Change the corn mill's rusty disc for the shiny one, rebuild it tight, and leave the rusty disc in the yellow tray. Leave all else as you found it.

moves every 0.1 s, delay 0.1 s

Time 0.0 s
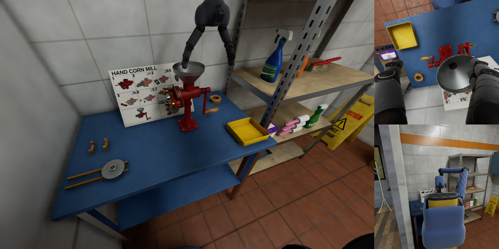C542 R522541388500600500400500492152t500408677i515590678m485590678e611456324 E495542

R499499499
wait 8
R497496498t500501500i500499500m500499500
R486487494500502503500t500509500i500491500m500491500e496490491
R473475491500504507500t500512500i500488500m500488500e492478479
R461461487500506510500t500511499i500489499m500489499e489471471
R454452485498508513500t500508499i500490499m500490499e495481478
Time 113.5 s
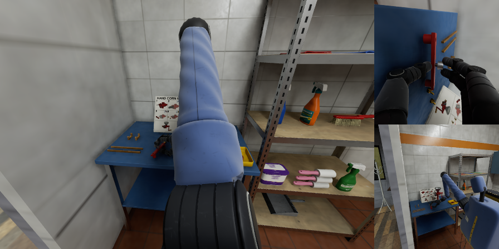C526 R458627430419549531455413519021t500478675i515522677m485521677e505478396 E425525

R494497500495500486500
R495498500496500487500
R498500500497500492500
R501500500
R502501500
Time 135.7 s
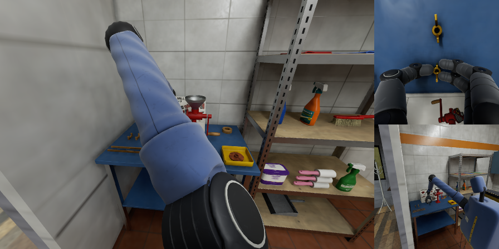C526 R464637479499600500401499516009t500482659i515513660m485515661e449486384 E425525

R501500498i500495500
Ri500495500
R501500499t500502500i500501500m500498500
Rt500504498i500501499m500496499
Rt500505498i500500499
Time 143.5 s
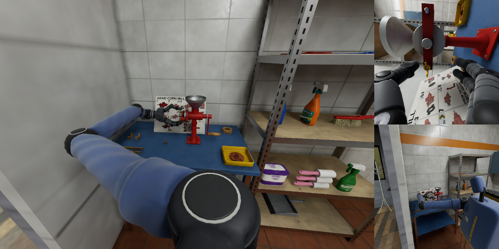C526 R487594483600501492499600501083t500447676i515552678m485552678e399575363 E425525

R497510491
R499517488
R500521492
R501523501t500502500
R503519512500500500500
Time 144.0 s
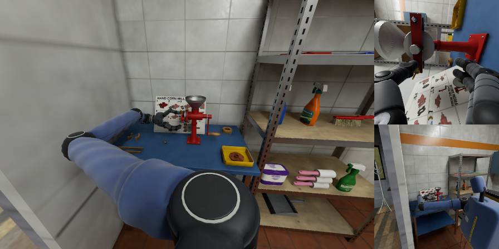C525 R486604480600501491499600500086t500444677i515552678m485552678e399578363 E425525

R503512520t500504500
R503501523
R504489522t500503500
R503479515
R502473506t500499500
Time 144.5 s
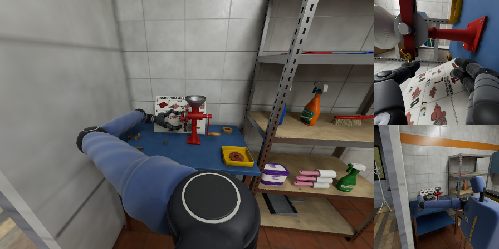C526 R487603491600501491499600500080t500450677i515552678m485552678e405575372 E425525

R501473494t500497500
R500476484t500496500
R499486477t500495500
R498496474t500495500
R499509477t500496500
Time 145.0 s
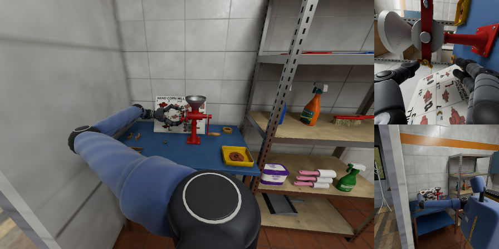C526 R487595483600501491499600500084t500446676i515552678m485552678e399575364 E425525

R499517483
R500523493t500501500e505512504
R502524503t500503500
R503518514t500504500
R503509521t500505500
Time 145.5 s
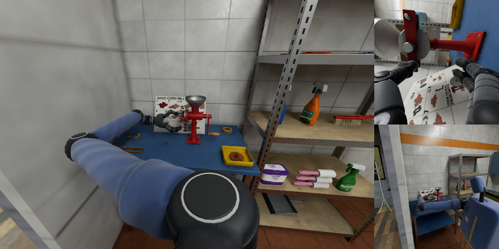C525 R487605481600501491499600500087t500442676i515552678m485552678e399579363 E425525

R503498523t500505500
R503488521t500503500
R503478514
R502473504
R501473492
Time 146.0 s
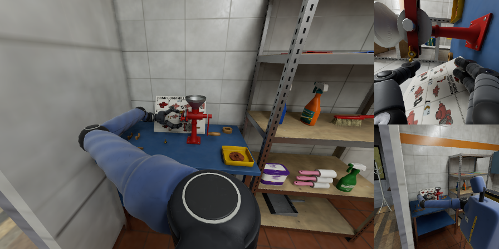C526 R487600491600501491499600500079t500450676i515552678m485552678e406574372 E425525

R500478482t500496500
R499488476t500496501
R498498474t500495501
R498510478
R499519484
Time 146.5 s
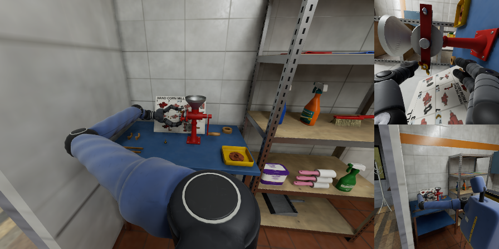C525 R487596481600501491499600500086t500444677i515552678m485552678e398576362 E425525

R501524495
R502523505t500502499
R503516515t500503499
R503508521t500505499
R504496523
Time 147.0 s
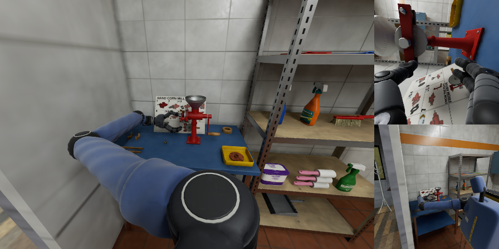C525 R487607485600501491499600500084t500445676i515552678m485552678e402578367 E425525

R503486521t500503500
R502477512
R502473502t500499500
R501474490t500497500
R500479481
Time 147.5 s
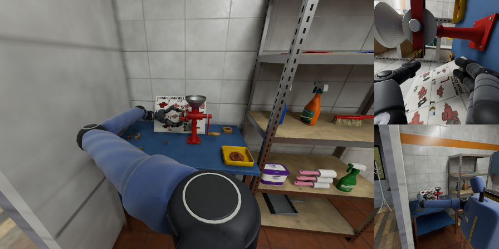C526 R488597490600501491499600500079t500450676i515552678m485552678e404573370 E425525

R498489476t500495501e490506486
R498500474t500495501
R499512479
R500520485
R501523497
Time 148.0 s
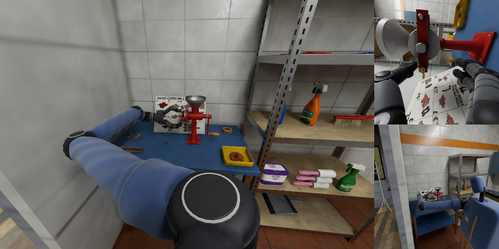C525 R487598480600501491499600500087t500443677i515552678m485552678e398577362 E425525

R502522507t500503500
R503515516
R503506522t500505499
R503495523
R503484520t500503499
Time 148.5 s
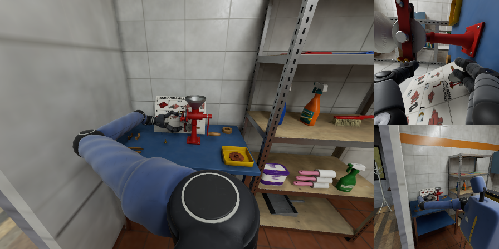C525 R488607487600501491499600500083t500447676i515552678m485552678e403578368 E425525

R503476510
R502472500
R500474488t500497501
R499481480t500496501
R499492476t500496501
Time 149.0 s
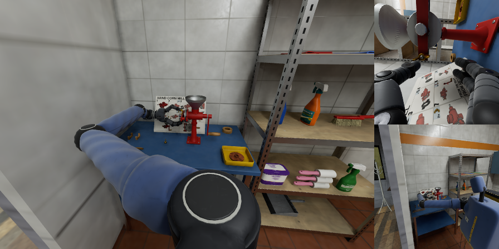C526 R488596488600501491499600500080t500450676i515552678m485552678e404574370 E425525

R499503475t500496501
R499505482
R500502492
hold
Rt500502499
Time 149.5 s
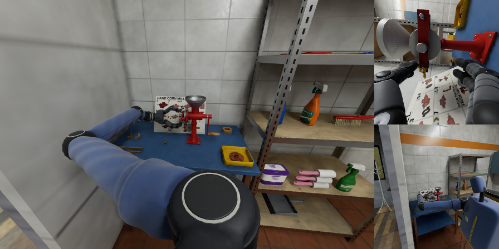C525 R487597481600501491499600500086t500443677i515552678m485552678e398577362 E425525

Rt500503499
R501500498t500504499
R501502497t500505500
R501504496
R502504496t500506500
R501504496t500506500
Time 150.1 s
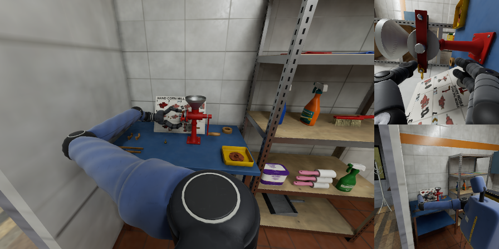C525 R488598480600501491499600500086t500444677i515552678m485552678e398577362 E425525

R501504496t500506500
R501505497t500507500
R501506498
R501506498
R501505499t500507499
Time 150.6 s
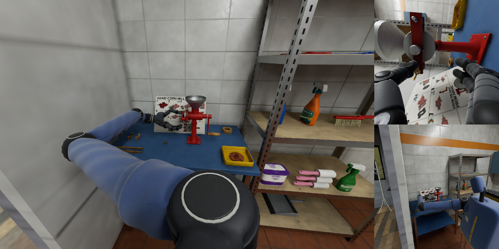C525 R488601479600501491499600500084t500446677i515552678m485552678e398578361 E425525

R501504500
R502505501
R501505501t500505500
R501505502
R501504503
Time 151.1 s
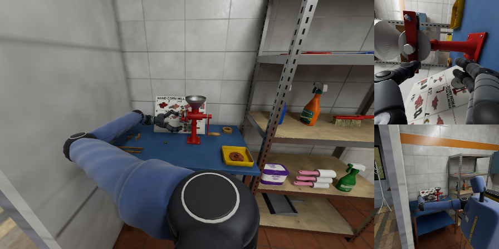C525 R488604480600501491499600501083t500447676i515552678m485552678e399579362 E425525

R501504503
R501504503
R501504504
R501504505
R502503506t500508500
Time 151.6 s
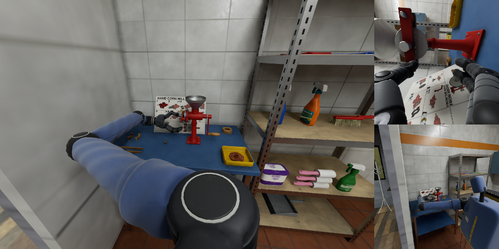C525 R488606482600501491499600501085t500444677i515552678m485552678e400579365 E425525

R502503507t500509500
R501503508t500510500
R501498499500500500500
Rt500511500
hold
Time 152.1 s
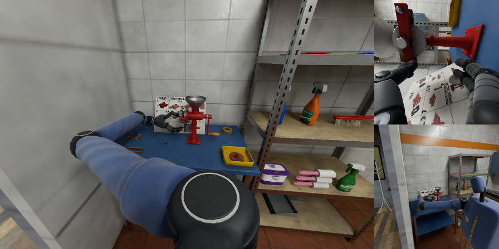C525 R488606483600500490500600504079t500450677i515552678m485552678e401579365 E425525

R501497498t500497500
Rt500494500
Rt500493500
hold
R500498497t500496500
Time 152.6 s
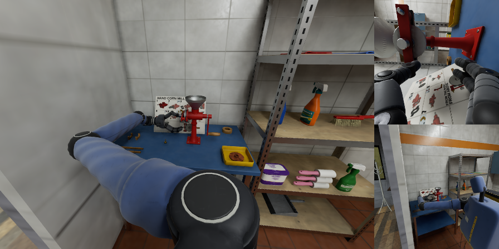C525 R488606482600500491500600502081t500448677i515552678m485552678e400579365 E425525

R498497495t500497500
R487497498
R476497501500500502500t500503500i500497500m500497500
R469496495501500508500t500511493i500488491m500488491
R469492485502501515500t500512491i500488490m500488490
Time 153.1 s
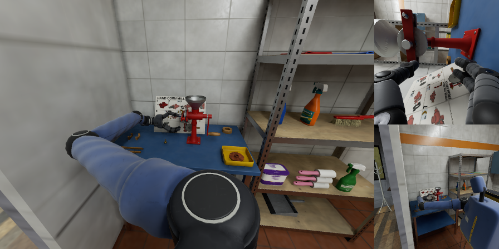C526 R481606482600503491497600502081t500447677i515551678m485551678e398572363 E425525

R473488477503501521500t500511488i500488485m500487485
R479488474504501524500t500512487i500489488m500489489
R483491475504501525500t500510491i500489493m500489493e503422491
R486495478503501526500i500490497m500490497
R489501481503501527500t500503498i500494499m500494499
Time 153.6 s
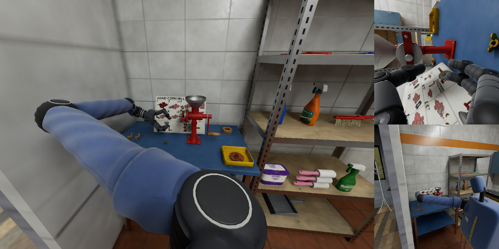C525 R468603471591541491460591508041t500467659i515530661m485530661e395532355 E425525

R492505483504501528500t500503499i500494499m500494499
R495509486504501528500t500504500m500496500
R498512488503501528500t500504501i500497500
R500514490503501528500t500505501e537447512
R501516491504501528500t500503500e539453514
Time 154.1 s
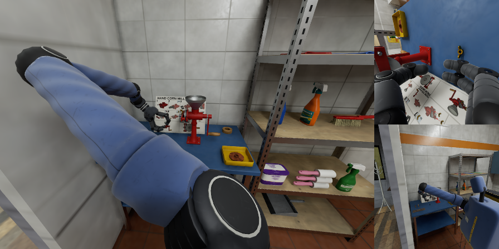C525 R463609464560579494422561513028t500472659i515523660m485523660e409498354 E425525

R502517492504501528500t500504499i500498499m500498499e542458517
R502517491504501529500t500500499i500499500m500499500e545462521
R502517492504501527500t500502499i500498499m500498499e546468523
R502516493503501524500t500500501i500501500m500501500e544476524
R502517494503500519500
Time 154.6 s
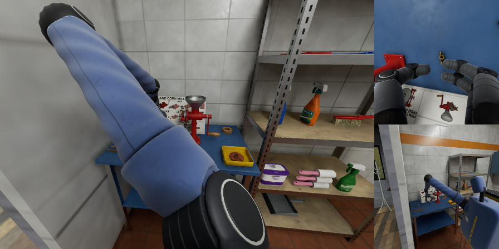C525 R462620460516599500403516518023t500476658i515521660m485521660e430478362 E425525

R503517496502500513500
R501513497501500507500
R501505499
hold
R502498498
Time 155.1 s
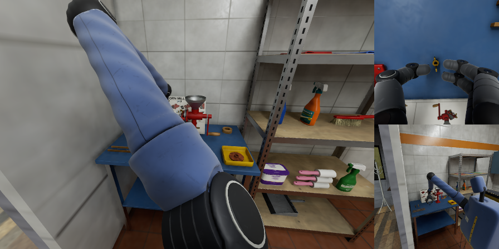C526 R462627459500600502402500518025t500476659i515523660m485522660e436477366 E425525

hold
hold
R501508499500498500500
R502517498499495500500
R502522498499494500500
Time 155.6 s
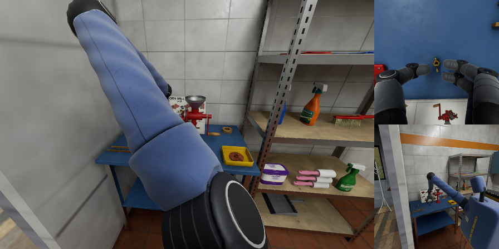C525 R462629459500600502401500516025t500476659i515523660m485522660e435479368 E425525

R502520498499494500500
R501511498
hold
hold
hold
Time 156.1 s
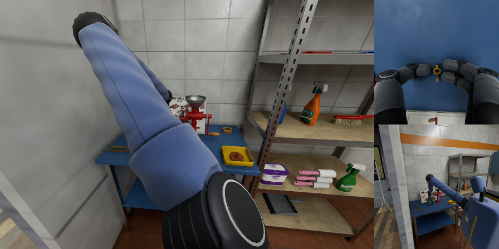C526 R463637458500600501400500509025t500476659i515523660m485522660e434483370 E425525

hold
hold
R500500499
Rt500506499i500496500m500495500
R501499499
Rt500505500i500496500
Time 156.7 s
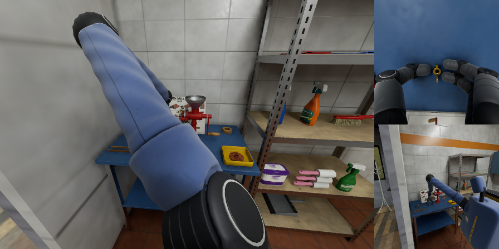C525 R463637458500600501400500509020t500478658i515521660m485520660e434484371 E425525

Rt500503500i500496500m500495500
Ri500496500m500496500
Rt500503500i500496500m500495500
R500499499t500498500i500496500m500501500
R501500499t500498500i500496500m500501500
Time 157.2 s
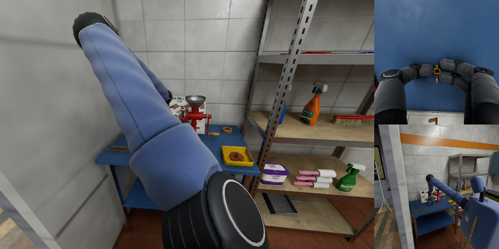C525 R463637459500600501400500509011t500482659i515516660m485515660e434484371 E425525

Ri500496501
R501500499i500496500
Ri500496500
Ri500495500
Rt500502500i500501500m500499500
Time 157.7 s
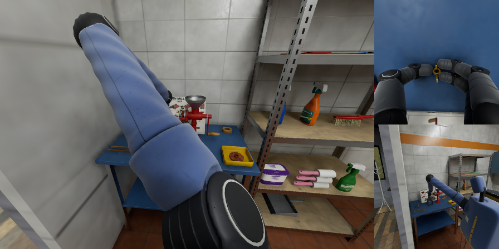C525 R463637459500600501400500509010t500481658i515510660m485516660e434484371 E425525

Rt500504499i500500499m500498499
Rt500505498i500499499m500497499
hold
Rt500503499i500497499m500496499
hold
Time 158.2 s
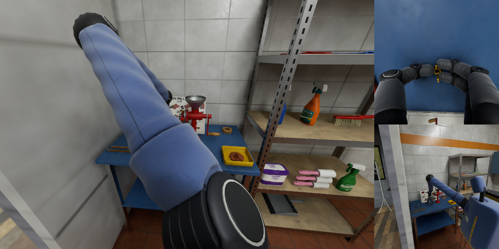C525 R463637459500600501400500509007t500483657i515509659m485515659e434484371 E425525

Rt500503499
R501492499
R501480499500499499500
R500470498498498494500
R498467498496497486500
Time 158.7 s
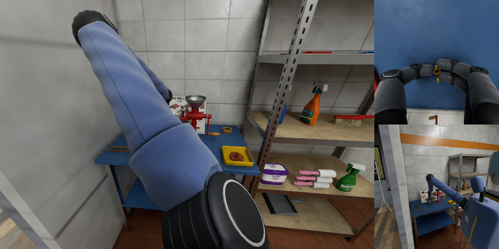C526 R463632458501600500400501508006t500483658i515509659m485515660e433481367 E425525

R497470499495496480500
R497474499494495476500
R498476499494495473500
R498476499494495472500
R498476498493495473500
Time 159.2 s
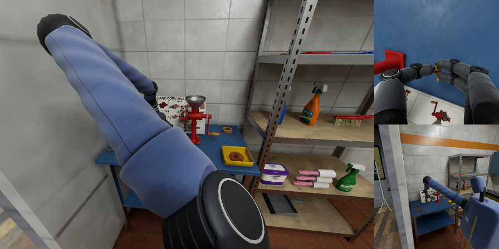C525 R463618458540591493408540499006t500483658i515509659m485515660e413493355 E425525

R498477497493495473500
R499477498493495472500
R500477498493495472500
R503477497493495472500
R506477496494495473500
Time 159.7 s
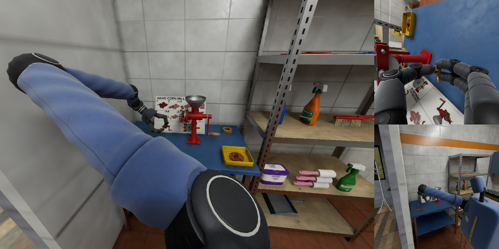C525 R463605458578562489437576484006t500483658i515509659m485515660e395519347 E425525

R510477496494495473500
R513477496494495475500e478579485
R517479496494496476500e483578485
R521479495495496477500e487579483
R524482495495496480500e493578485
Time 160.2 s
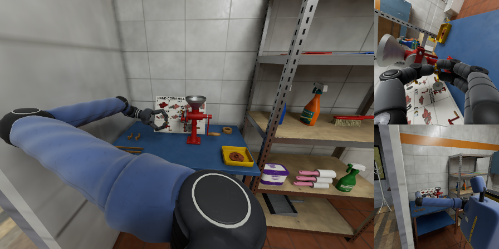C525 R470594456596525491473592472006t500483658i515509659m485515660e385549339 E425525

R528485495497497485500
R532490495498498490500
R532495496
R526498496
R515498497
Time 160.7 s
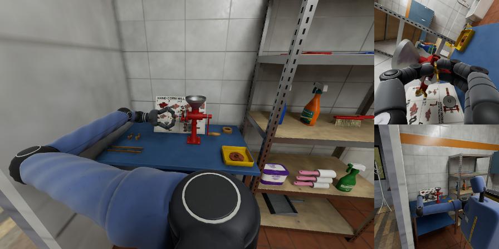C525 R485588454600503495495594466006t500483658i515509659m485515660e383578335 E425525

R505498498500500499500
hold
hold
R501497500501500501500
R502496500501499502500
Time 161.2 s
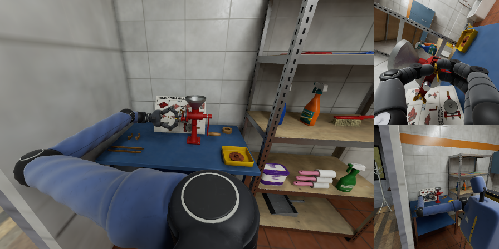C525 R488588454600502495496594466006t500483658i515509659m485515660e384579335 E425525

R502496500500499502500t500504499i500498500m500495498
hold
hold
hold
hold
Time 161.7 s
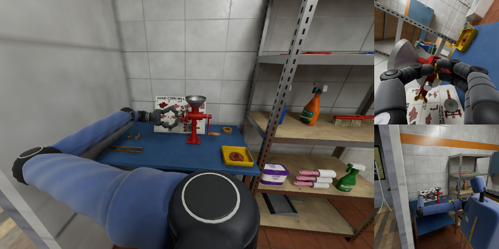C525 R488587455600504495495594466006t500483658i515509660m485515660e383577335 E425525

R503499498
R504499498501501500500
R504499498503501500500
R504498498507500500500
R505498498511500500500
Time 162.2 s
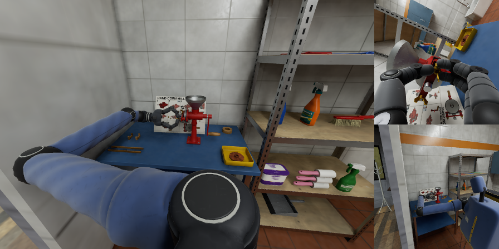C525 R489587454600504495495596471006t500483658i515509660m485515660e384577335 E425525

R506499498514501500500
R505500498517501499500
R504499498517500499500
R504499498516500499500
R503499498514500500500
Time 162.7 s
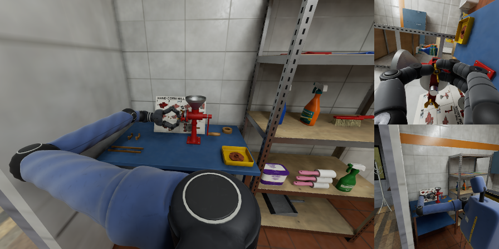C525 R491587454600505495495600496006t500483658i515508660m485514660e383574335 E425525

R502498499512501500500
R501497499508501500500
R499497499
R498498499
hold
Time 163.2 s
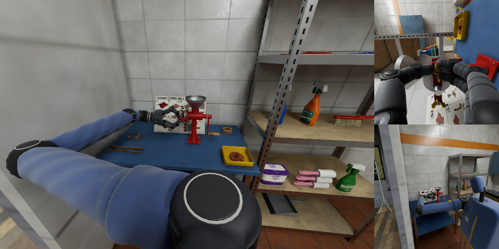C525 R490587454600505495495599511006t500483658i515508660m485515660e383571335 E425525

hold
R499498499t500502499i500499499m500497498
Rt500500499i500499500m500499500
R498500499500500499500t500498500i500502500m500501500
R497502499499500499500t500497500i500503500m500503500
R496504500498501499500t500496500i500505500m500504500
R497504500498501500500t500493500i500512500m500508500
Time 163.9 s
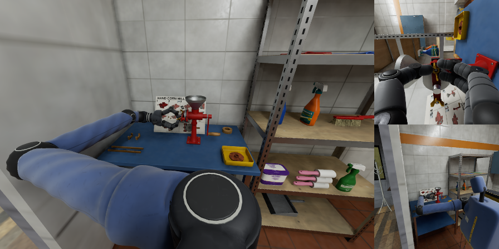C525 R489588455600504494497600509012t500480659i515511660m485518660e383572335 E425525

R497504499498501500500t500484501i500516500m500515500
R497504498498501499500t500478504i500525507m500522509
R497504498498501499500t500479514i500527517m500521516
R497503498498501500500t500480516i500522515m500517514
R496503498498501500500t500489512
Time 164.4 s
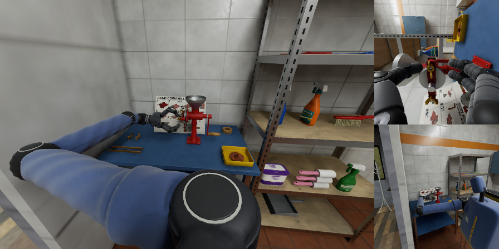C525 R487591454600503493498600506070t500452671i515544675m485544675e383573335 E425525

R496503497498500499500i500508503m500508503
R496504497498500499500t500497502m500505502
R497503496498501500500t500500499
R497503496498501500500t500500499
R497505494498501499500
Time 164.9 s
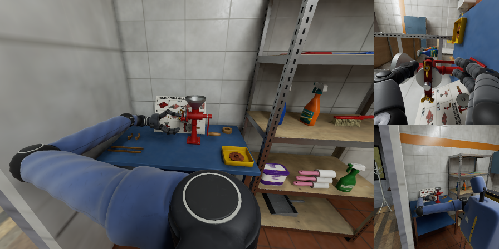C525 R484594453600501492499600502083t500446676i515552678m485552678e383575335 E425525

R497511490
R499518488
R501522494
R502523504t500502500
R502518515t500503500
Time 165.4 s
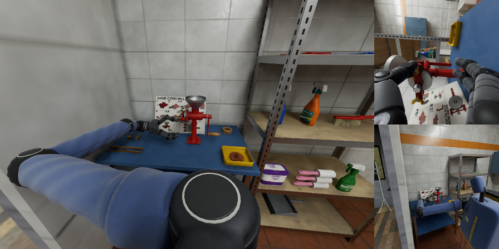C525 R483604451600500491500600501086t500444676i515552678m485552678e383578334 E425525

R503510521t500504500
R503498523
R503487521t500503500
R502478513
R503473503t500499500
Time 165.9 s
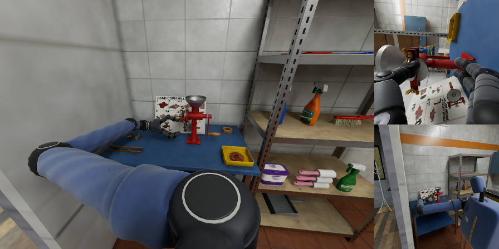C526 R484603461600500490500600501079t500450676i515552678m485552678e387577343 E425525

R501474492t500497501
R499478483t500495501
R499488476500500500500t500495501
R498498474t500496500
R499510478t500497500
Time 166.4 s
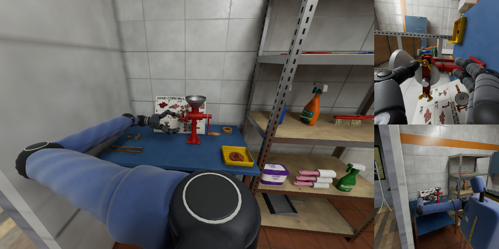C525 R484595453600501491499600500084t500446677i515552678m485552678e383575335 E425525

R499519485
R501523495
R501523505t500502499
R503517515t500504499
R503509522
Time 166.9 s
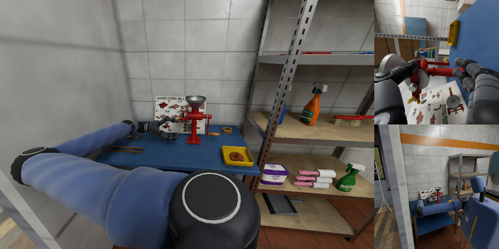C525 R484606453600500491500600501087t500443676i515552678m485552678e384578337 E425525

R503496524t500505500
R503485521t500503500
R503477512
R502473501
R500474490t500497500
